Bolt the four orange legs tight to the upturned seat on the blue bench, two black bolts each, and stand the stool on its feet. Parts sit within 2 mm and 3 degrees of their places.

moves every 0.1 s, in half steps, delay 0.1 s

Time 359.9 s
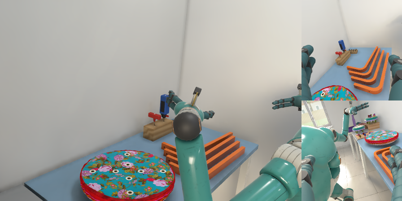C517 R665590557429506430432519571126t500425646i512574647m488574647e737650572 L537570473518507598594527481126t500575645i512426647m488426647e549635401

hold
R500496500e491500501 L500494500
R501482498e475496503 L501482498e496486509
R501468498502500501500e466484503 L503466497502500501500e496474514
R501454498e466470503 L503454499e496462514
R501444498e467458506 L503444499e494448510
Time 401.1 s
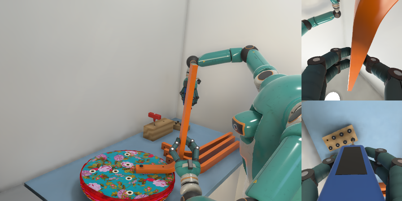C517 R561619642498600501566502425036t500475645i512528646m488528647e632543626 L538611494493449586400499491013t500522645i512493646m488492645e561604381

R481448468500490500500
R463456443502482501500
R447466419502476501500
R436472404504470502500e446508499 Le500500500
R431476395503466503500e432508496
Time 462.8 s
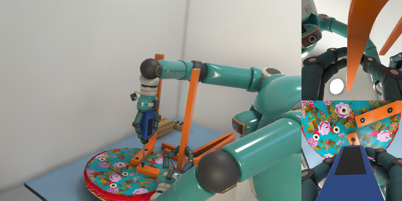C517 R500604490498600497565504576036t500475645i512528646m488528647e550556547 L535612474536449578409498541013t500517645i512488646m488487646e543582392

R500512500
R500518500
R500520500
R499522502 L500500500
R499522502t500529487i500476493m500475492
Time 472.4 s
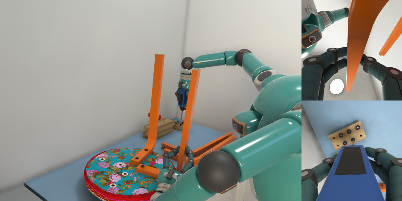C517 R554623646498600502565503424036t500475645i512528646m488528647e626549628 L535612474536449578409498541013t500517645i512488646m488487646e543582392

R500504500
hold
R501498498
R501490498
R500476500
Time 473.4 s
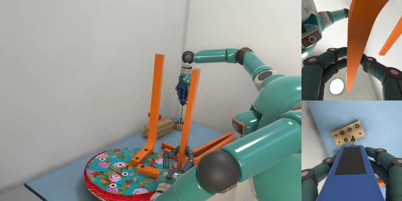C517 R553612645498600502566503425036t500475645i512528646m488528647e627546627 L535612474536449578409498541013t500517645i512488646m488487646e543582392

R446436438503476508500
R434434425505470509500e457498495
R428436418507468509500
R426434417507468509500
R428438418505466509500
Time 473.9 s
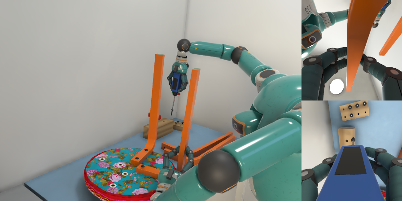C517 R538595628490599505581511443036t500475645i512528646m488528647e618546626 L535612474536449578409498541013t500517645i512488646m488487646e543582392

R427436420504466510500
R427436420504468510500
R427436420505468509500
R427434420507468509500
R428436418506466511500
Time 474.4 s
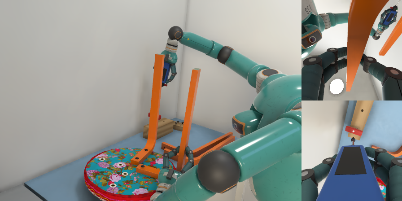C517 R517578607480598505594521471036t500475645i512528646m488528647e597545620 L535612474536449578409498541013t500517645i512488646m488487646e543582392

R430436419504466510500
R429436420504468510500
R427436420506468511500
R427436420507468509500
R430436419507468509500
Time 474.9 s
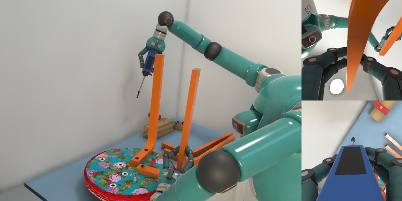C517 R497561585469595502595531503036t500475645i512528646m488528647e577539604 L535612474536449578409498541013t500517645i512488646m488487646e543582392

R433438418504468510500
R442452415505468509500
R457470410507470503500
R481498401510474498500
R502520392509476493500 Lt500475488m500525486
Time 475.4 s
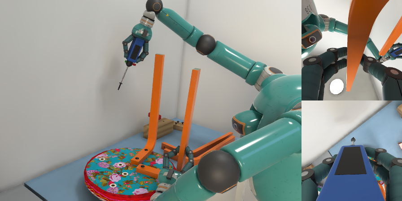C517 R479547562463593497588536533036t500475645i512528646m488528647e563530579 L535612474536449578409498541013t500517645i512488646m488487646e543582393

R517536388508478490500
R522540386509480489500
R524544386510480487500
R525544385510478487500
R525544385510478487500
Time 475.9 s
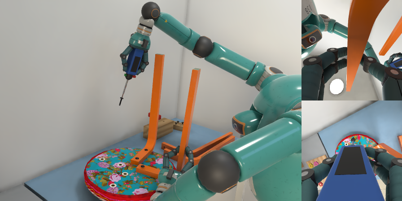C517 R482557531473596499581524553036t500475645i512528646m488528647e557532564 L535612474536449578409498541013t500517645i512488646m488487646e543582392

R529544389507480488500
R543548399505482487500
R556552413503484488500
R570556425498486488500e494516500
R582558433496488488500e495516513
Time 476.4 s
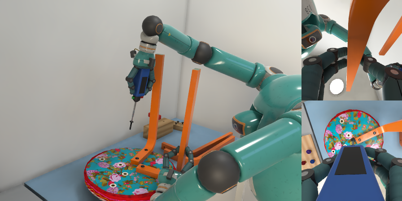C517 R493571502484599501572511569036t500475645i512528646m488528647e553537549 L535612474536449578409498541013t500517645i512488646m488487646e543582392

R587558437496490488500
R585560438496490488500
R573554446496490490500
R556552459498492490500
R534544475499496493500
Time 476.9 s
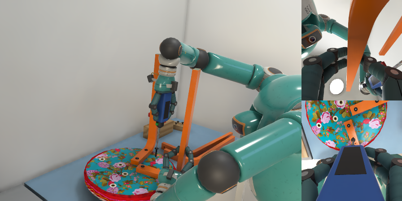C517 R515587484495600497565505576036t500475645i512528646m488528647e551544550 L535612474536449578409498541013t500517645i512488646m488487646e543582392

R515536489
R503526497
R500516500
R500506500
hold
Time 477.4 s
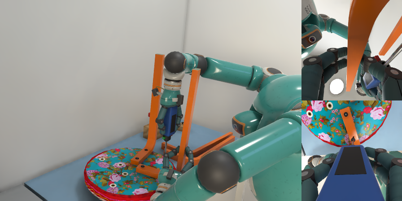C517 R520596481498600497564504577036t500475645i512528646m488528647e550549549 L535612474536449578409498541013t500517645i512488646m488487646e543582392

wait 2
R500500500
R500502500
R502504501500502500500
R502504501
R499504502
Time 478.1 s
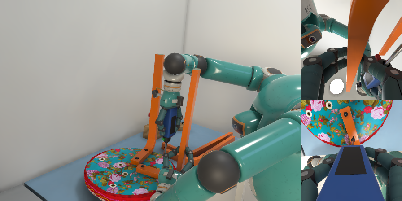C517 R520597481499600496565504576036t500475645i512528646m488528647e550550550 L535612474536449578409498541013t500517645i512488646m488487646e543582392

R500504500
R500504500
R500504500
R500504500
R502506501
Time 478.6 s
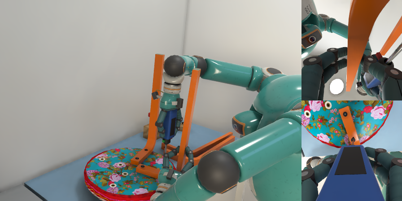C517 R520599481499600496565504576036t500475645i512528646m488528647e550551550 L535612474536449578409498541013t500517645i512488646m488487646e543582392

R502508501 L500498500
R500508500 L500498500501502498500
R498508499 L498496499
R501510498
R501510498 L500498500
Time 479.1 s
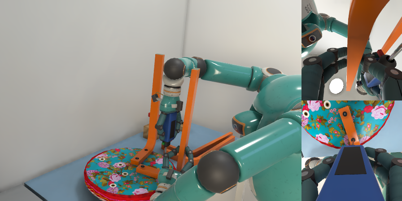C517 R520602481499600497565504576036t500475645i512528646m488528647e550552550 L535611474536449578409499542013t500517645i512488646m488487646e543582393

R500508500
R500506500
R502504501 L500500500
hold
R500498500 L502500501
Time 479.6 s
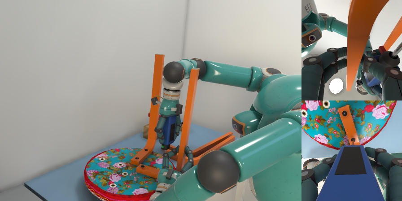C517 R520604481499600496565504576036t500475645i512528646m488528647e550554550 L534611474536449578409499542013t500517645i512488646m488487646e543582392

hold
hold
hold
R500504500
R500510500
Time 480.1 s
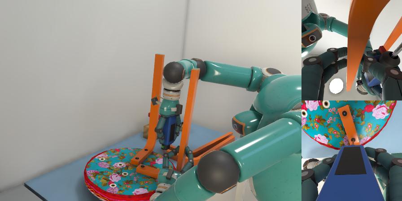C517 R520604481499600497565504576036t500475645i512528646m488528647e550554550 L535612474536448578409499542013t500517645i512488646m488487646e543582393

R500514500
R500520500
R500520500
R500522500
hold
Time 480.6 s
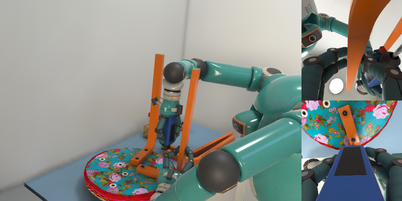C517 R520605480498600496565504576035t500475645i512528646m488528646e550554550 L535612474536449578409499542013t500517645i512488646m488487646e543582393

R499522502
hold
hold
hold
hold
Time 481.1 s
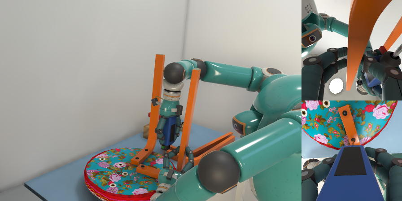C517 R520605480498600496565504576035t500475645i512528646m488528646e550554550 L535612474536448578409499542013t500517645i512488646m488487646e543582393

hold
hold
hold
R500520500
hold
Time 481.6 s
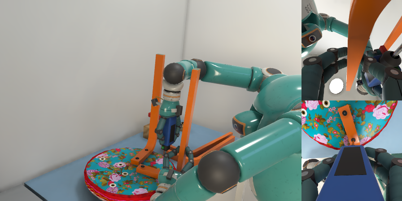C517 R520605481498600496565504576035t500475645i512528646m488528646e550554550 L535612474536449578409499542013t500517645i512488646m488487646e543582393

R499522502
hold
hold
R500522500
hold
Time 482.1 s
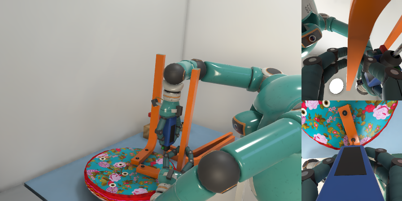C517 R520606480498600496565504576035t500475645i512528646m488528646e550554550 L535612474536449578409499542013t500517645i512488646m488487646e543582393

hold
hold
R499520502
hold
R499520502
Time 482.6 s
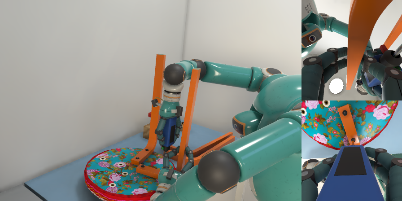C517 R520606480498600496565504576035t500475645i512528646m488528646e550555550 L535612474536449578409499542013t500517645i512488646m488488646e543582393

R499524502
R499528502
R499532502
R499534502
R497534501
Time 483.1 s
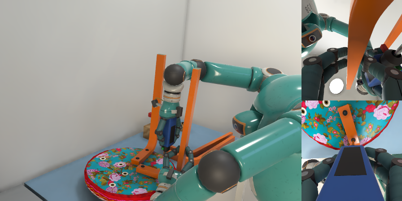C517 R520606480498600496565504576035t500475645i512528646m488528646e550555550 L535611474536449578409499542013t500517645i512488646m488488646e543582393

R497534501
R499534502
hold
R498534504
R498534504
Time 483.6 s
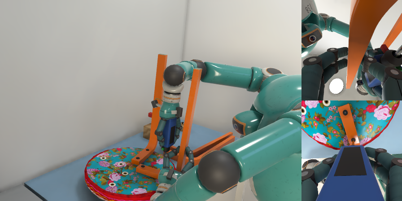C517 R520607480498600496565504576035t500475645i512528646m488528646e550555550 L535612474536449578409499542013t500517645i512488646m488488646e543582393

hold
R499534502
R499536502
hold
R498534504
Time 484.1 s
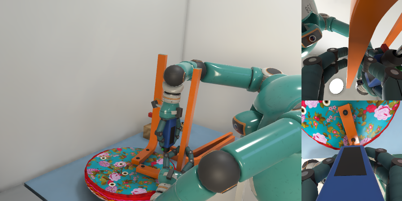C517 R520607480498600496565504576035t500475645i512528646m488528646e550555550 L535612474536449578409499542013t500518645i512488646m488488646e543582393

hold
R498534504
hold
R499536502
hold
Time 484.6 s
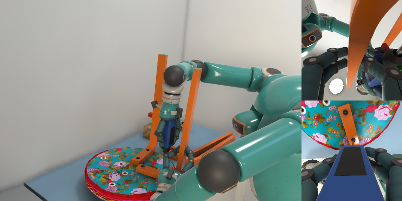C517 R520607480498600496565504576035t500475645i512528646m488528646e550555550 L535612474537449578409499542013t500518645i512488646m488488646e543582393

hold
hold
R498536504
hold
hold
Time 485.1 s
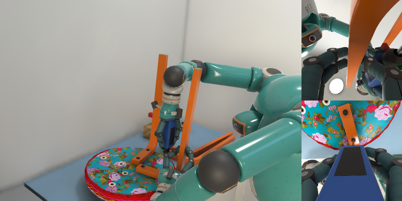C517 R520608480498600496565504576035t500476645i512528646m488528646e550556550 L535612474537449578409499542013t500518645i512488645m488488645e543582393

hold
hold
hold
R499536502
Li500520491m500524487
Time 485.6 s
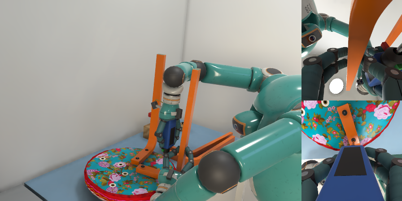C517 R520608480498600497565504576035t500476645i512528646m488528646e550556550 L535612474536449578409499542013t500518645i512488646m488488645e543582392

hold
hold
hold
hold
R500534504
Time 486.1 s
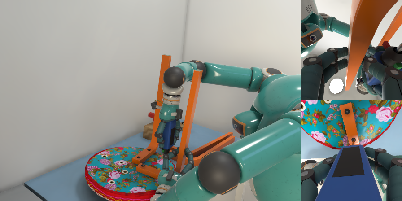C517 R520608480498600497563504578036t500475645i512527646m488529646e550556550 L535612473536449578409499542013t500518645i512488645m488488645e543582392

L501496509
R498536504499508497500
hold
hold
R500532504499506497500
R500528504499502497500
